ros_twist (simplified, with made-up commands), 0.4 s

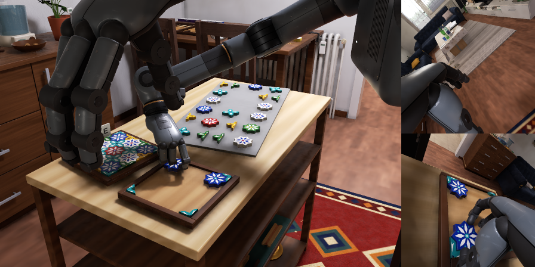R 525 -69 803, -1 0 -100, -57 82 0, 26, tips 17 17 108, 27 75 109, 6 45 64, -14 43 56. L 428 443 1162, 0 1 -100, -49 -87 0, 96, tips 17 13 122, 29 -106 123, 6 -107 125, -18 -107 121. Base. Camera 315 716 1285, 16 -89 -44, -99 -17 -1

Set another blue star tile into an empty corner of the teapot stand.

right_twist: {linear: {x: 0.000, y: -0.005, z: 0.025}, angular: {x: -0.01, y: 0.01, z: -0.01}}
right_gripper: {position: 0.028}
right_thumb: {thumb_x: -0.003, thumb_y: -0.021, thumb_z: 0.003}
right_index: {index_x: 0.000, index_y: 0.021, index_z: 0.006}
right_middle: {middle_x: 0.000, middle_y: 0.000, middle_z: 0.000}
right_ring: {ring_x: 0.000, ring_y: 0.000, ring_z: 0.000}
left_twist: {linear: {x: 0.000, y: 0.000, z: 0.000}, angular: {x: 0.00, y: 0.00, z: 0.00}}
left_gripper: {position: 0.096}
left_thumb: {thumb_x: 0.000, thumb_y: 0.000, thumb_z: 0.000}
left_index: {index_x: 0.000, index_y: 0.000, index_z: 0.000}
left_middle: {middle_x: 0.000, middle_y: 0.000, middle_z: 0.000}
left_ring: {ring_x: 0.000, ring_y: 0.000, ring_z: 0.000}
cmd_vel: {linear: {x: 0.000, y: 0.000}, angular: {z: 0.000}}
